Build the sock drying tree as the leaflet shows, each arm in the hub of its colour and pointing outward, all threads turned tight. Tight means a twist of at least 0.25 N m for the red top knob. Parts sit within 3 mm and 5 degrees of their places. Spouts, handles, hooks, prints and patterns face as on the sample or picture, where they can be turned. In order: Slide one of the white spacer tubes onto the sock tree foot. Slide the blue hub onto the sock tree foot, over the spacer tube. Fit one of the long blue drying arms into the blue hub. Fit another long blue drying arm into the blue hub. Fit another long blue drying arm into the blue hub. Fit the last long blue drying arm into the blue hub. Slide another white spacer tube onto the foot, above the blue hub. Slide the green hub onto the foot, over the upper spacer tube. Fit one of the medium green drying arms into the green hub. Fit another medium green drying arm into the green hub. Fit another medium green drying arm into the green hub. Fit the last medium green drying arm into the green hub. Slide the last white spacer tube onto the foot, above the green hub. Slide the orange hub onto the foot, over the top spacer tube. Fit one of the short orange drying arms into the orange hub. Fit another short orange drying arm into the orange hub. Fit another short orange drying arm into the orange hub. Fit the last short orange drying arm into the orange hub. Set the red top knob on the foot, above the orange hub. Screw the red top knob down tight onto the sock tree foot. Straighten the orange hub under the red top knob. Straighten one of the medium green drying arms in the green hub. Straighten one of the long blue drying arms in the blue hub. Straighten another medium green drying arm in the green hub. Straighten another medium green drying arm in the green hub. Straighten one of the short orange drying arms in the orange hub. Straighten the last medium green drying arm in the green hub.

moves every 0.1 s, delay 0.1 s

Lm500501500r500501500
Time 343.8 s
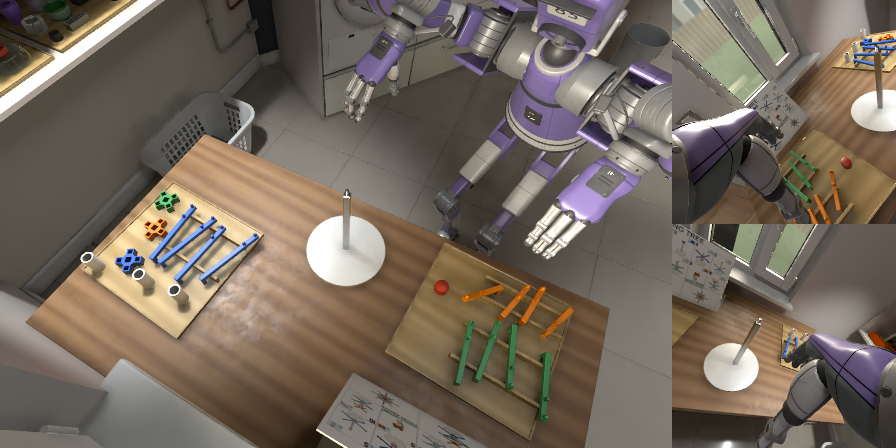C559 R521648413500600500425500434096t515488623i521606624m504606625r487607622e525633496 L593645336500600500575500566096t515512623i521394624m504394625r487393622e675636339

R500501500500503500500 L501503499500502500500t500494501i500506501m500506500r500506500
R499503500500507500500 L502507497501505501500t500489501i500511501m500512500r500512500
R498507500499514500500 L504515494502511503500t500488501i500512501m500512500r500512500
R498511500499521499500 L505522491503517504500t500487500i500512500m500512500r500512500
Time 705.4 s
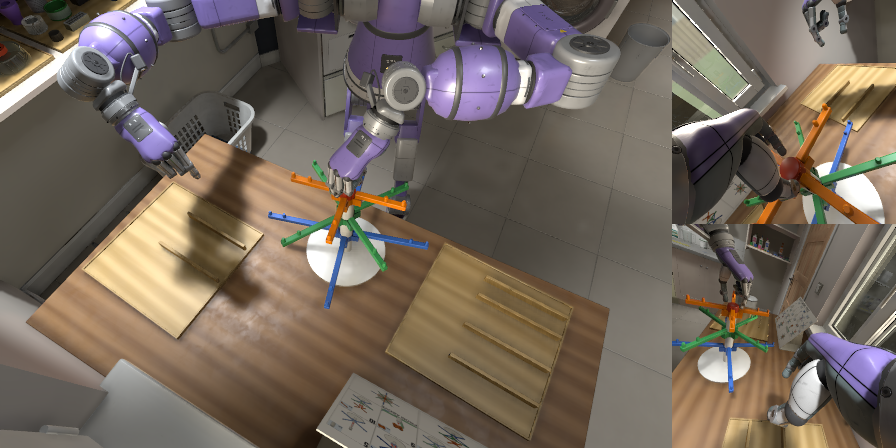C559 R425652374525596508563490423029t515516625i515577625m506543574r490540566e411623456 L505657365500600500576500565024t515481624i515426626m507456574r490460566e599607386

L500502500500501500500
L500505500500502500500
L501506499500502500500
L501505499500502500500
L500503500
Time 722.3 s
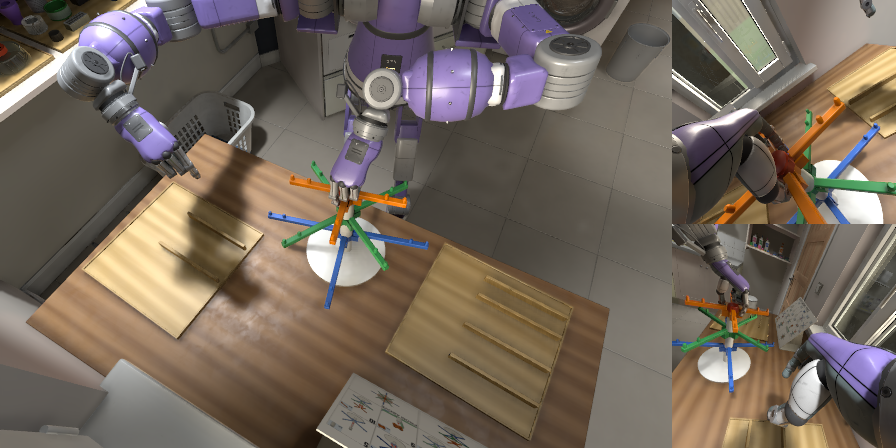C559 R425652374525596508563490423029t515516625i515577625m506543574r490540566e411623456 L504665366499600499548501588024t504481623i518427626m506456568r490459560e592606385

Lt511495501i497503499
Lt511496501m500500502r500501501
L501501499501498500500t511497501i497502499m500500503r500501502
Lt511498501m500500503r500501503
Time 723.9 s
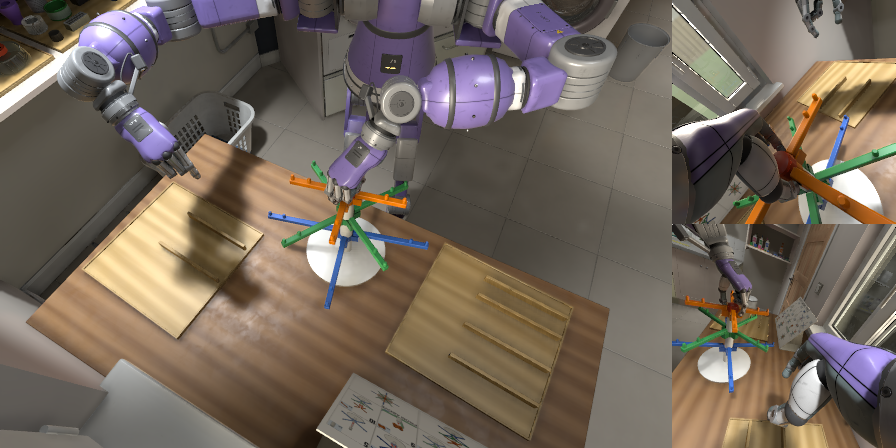C559 R425652374525596508563490423029t515516625i515577625m506543574r490540566e411623456 L505663366500600500577500564027t514482624i515425625m506456574r490460565e599607386

L506475498500501501500
L513476494501502501500
L526480487501503502500t500499500
L537487481502505503500t500497499i500502500e537502510
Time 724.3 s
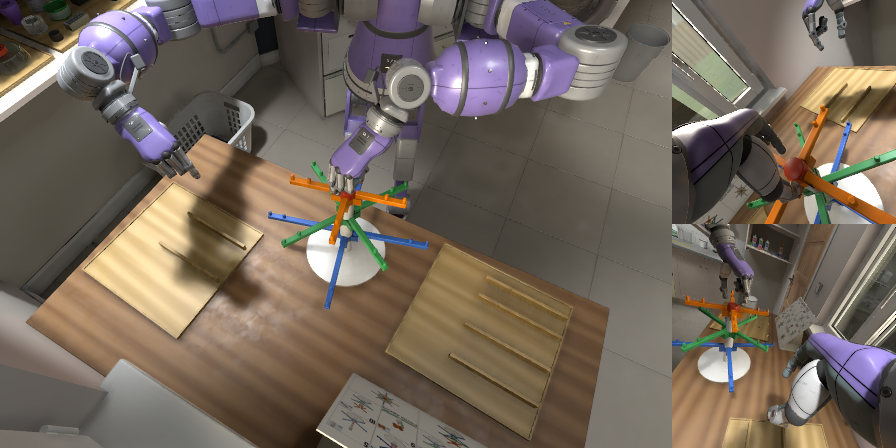C559 R425652374525596508563490423029t515516625i515577625m506543574r490540566e411623456 L507654365499600500577500563029t515484625i515424625m506456574r490460566e602603387

L549493475503507505500t500495499i500503500e546510514
L554497473504508505500t500489498i501509499m500500498r500500498e547515517
L558498471504508505500t500499500i500501500m499500500r500501500
L559500470504508505500t500503501r500500501
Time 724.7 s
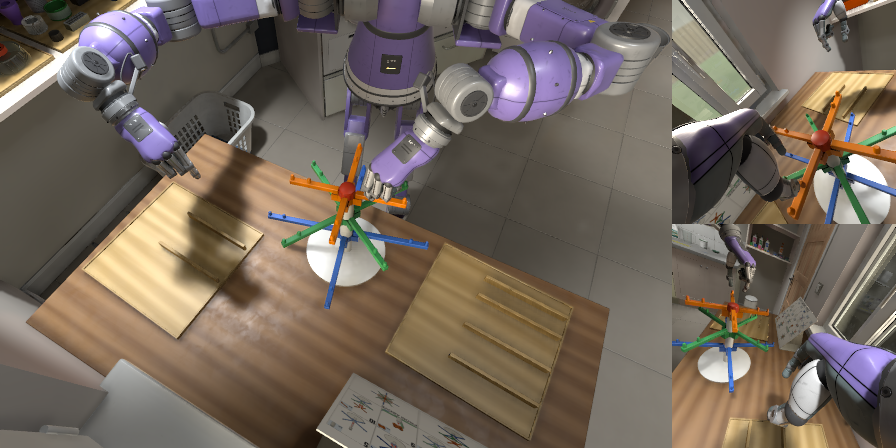C559 R425651374525596508563490423029t515516625i515577625m506543574r490540566e411623456 L525650356493600504582503556021t515478624i515427625m506456574r490460566e619606393

L558501470503509504500i499496501m500500501r500500501
L557502470503509504500
L557502471504509504500e512511508
L557503471504509504500e505508503
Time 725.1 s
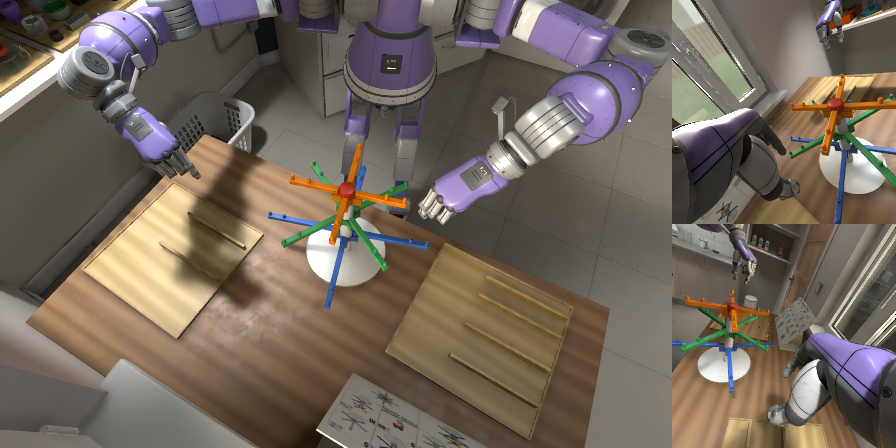C559 R425652374525596508563490423029t515516625i515577625m506543574r490540566e411623456 L552650344486598511589507545025t515481625i515426625m506456574r490460566e632616401

L552503473504508504500e498506498
L545504477503507503500
L533502483502505502500
L522501489501503501500
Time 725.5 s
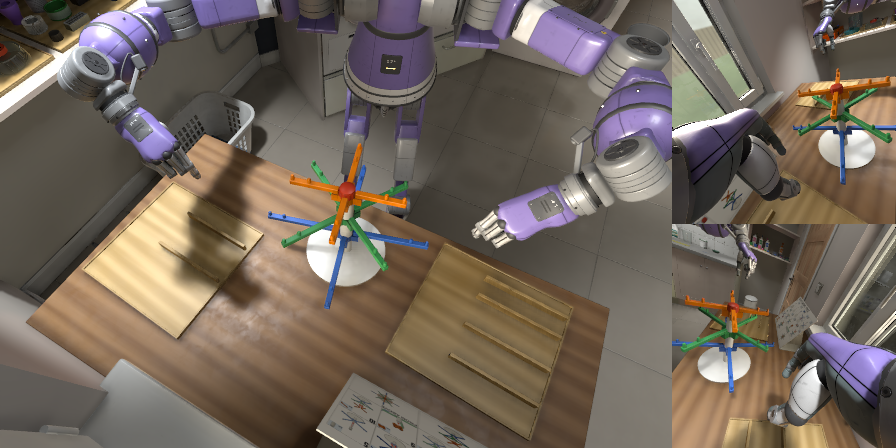C559 R425652374525596508563490423029t515516625i515577625m506543574r490540566e411623456 L573651335482597518593511536025t515481625i515425625m506456574r490460566e630618399

L510501494501502500500
hold
hold
hold
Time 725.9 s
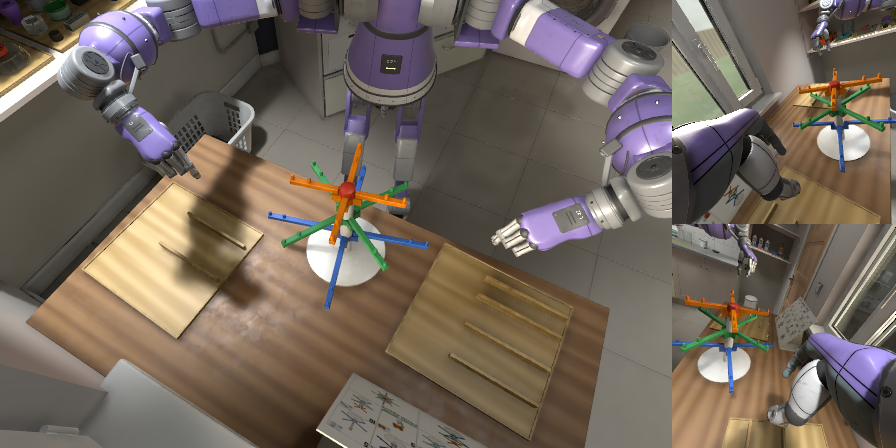C559 R425652374525596508563490423029t515516625i515577625m506543574r490540566e411623456 L577651333481596519593511534025t515481625i515425625m506456574r490460566e629618398

hold
hold
R508500499t500506500i500495500
R517499497500501501500
R532498496499501502500t500506500i500495500
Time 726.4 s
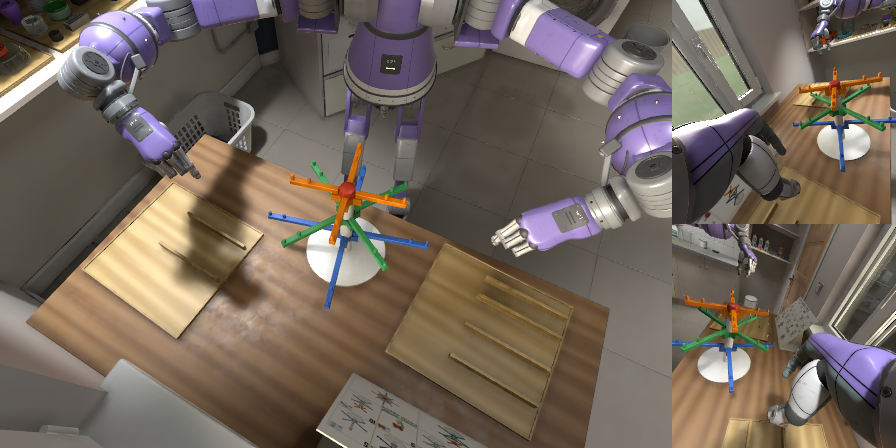C559 R426652374525596508563490423027t515517625i515576625m506543574r490540566e411623457 L577651333482596519593511534025t515481625i515425625m506456574r490460566e629618398

R544496495499501503500t500505500i500495500
R554494494499500504500t500505500i500495500
R561492493499500504500t500503499i500497499r500500499
R564491493499500503500t500508498i500493498m500500498r500500498e503497485
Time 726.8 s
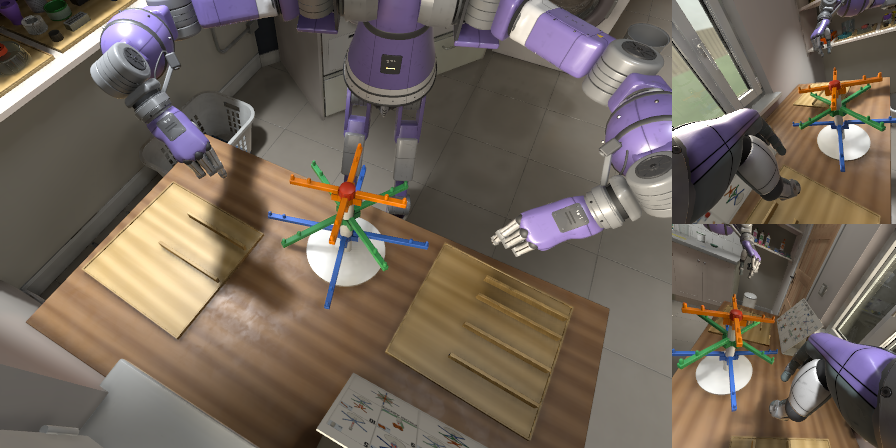C559 R442650372521598506563492423017t515524625i515569625m506543574r490540566e411623457 L577651333482596519593511534025t515481625i515425625m506456574r490460566e629618398

R566490494499501503500t500502500i500499500m500500501r500499500
R564491495499501503500t500505499i500496500m500500499r500500499
R564493496499501503500t501507498i501494499m500500497r500500497
R565496497499501503500t500497500i500501500m500500501r500500501
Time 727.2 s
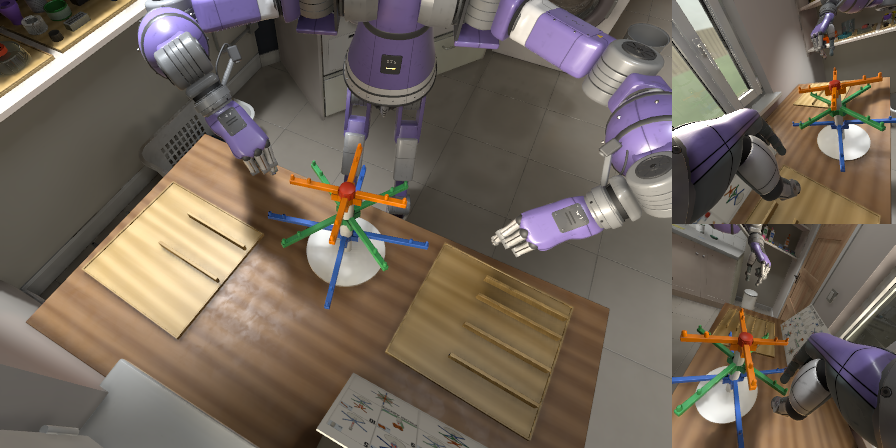C559 R469647371516599505563494422010t515529624i515566625m506543574r490540565e413622449 L577651333482596519593511534025t515481625i515425625m506456574r490460566e629618398

R564498499499502504500i499504501m500500502
R565503501499502504500m500500502e519495461
R564508503499503503500m500500501
R560515506499504503500
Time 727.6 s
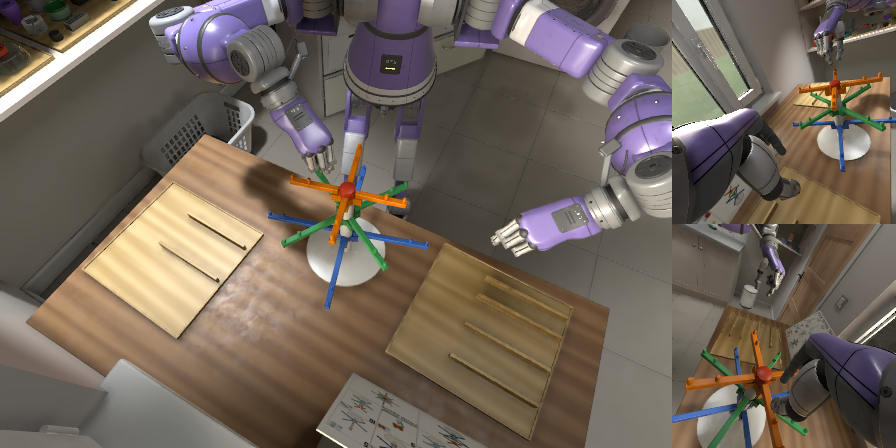C559 R495646371510599503561496421013t515527624i515567625m506543574r490540566e420621433 L577651333482596519593511534025t515481625i515425625m506456574r490460566e629618398

R558522508499505503500
R555530511499506504500
R549536512499507503500
R543541514499507503500
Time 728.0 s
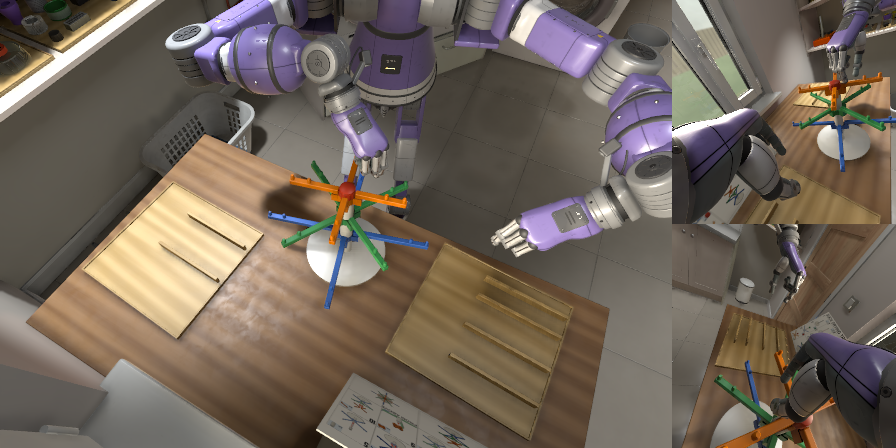C559 R519655375505600501556498417014t515526624i515567625m506543574r490540566e433623418 L577651333482596519593511534025t515481625i515425625m506456574r490460566e629618398

R535543514500507502500e531520478
R525541512500506502500
R517535509500504501500
R509527505500502501500
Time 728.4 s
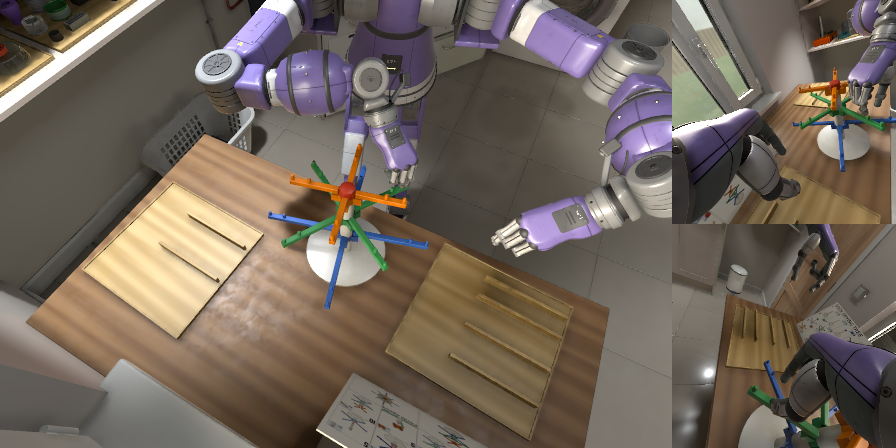C559 R533672380501600500548500412014t515526624i515567625m506543574r490540566e446631409 L577651333482596519593511534025t515481625i515425625m506456574r490460566e629618398

R503520502
R500513500
R499508499t500502500i500497500
R500504500t500504500i500495500
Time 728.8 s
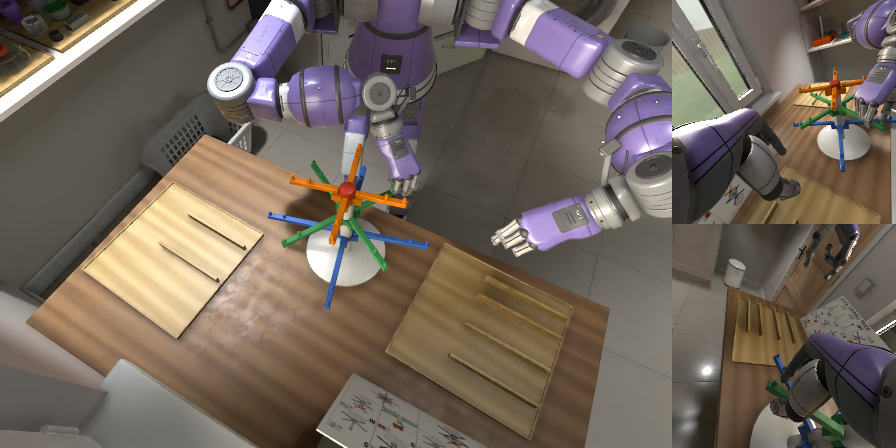C559 R536680382500600500546500411014t515526624i515567625m506543574r490540566e448637408 L577651333482596519593511534025t515481625i515425625m506456574r490460566e629618398

Ri500495500
R500500500t500504500i501494500
Rt500503500i501494500
Rt500503500i501494500
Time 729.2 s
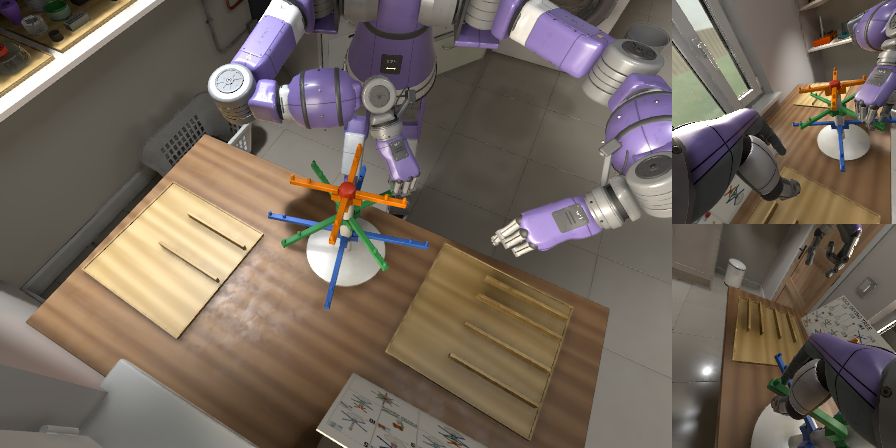C559 R536681382500600500546500411006t515531624i516561626m506543574r490540566e448637409 L577651333482596519593511534025t515481625i515425625m506456574r490460566e629618398

Rt500503501i501494500
Rt500503500i500500499
Rt500499500i500498499
Rt500504499i501493498m500500499r500500499
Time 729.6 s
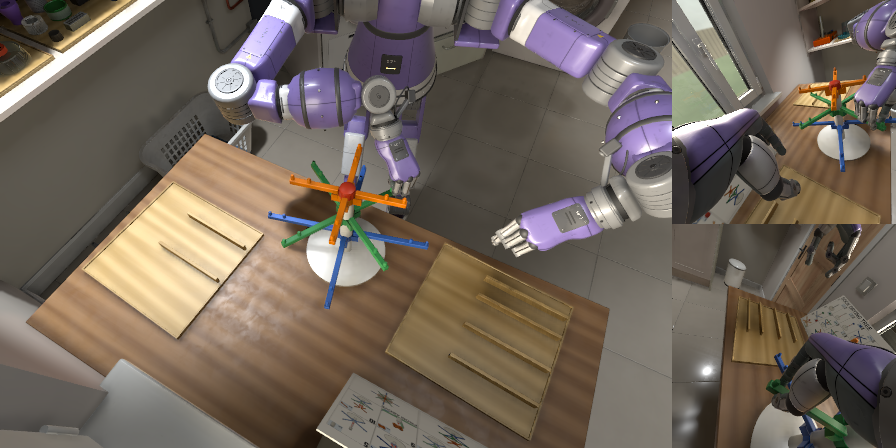C559 R536681382500600500546500411003t515533625i516558626m506543575r490540566e448637408 L577651333482596519593511534025t515481625i515425625m506456574r490460566e629618398

Rt501508498i502488497m500500497r500500497
Rt501512497i502486496
Rt501511496m500500497r500500497
R499500501t501512496m500500497r500500497
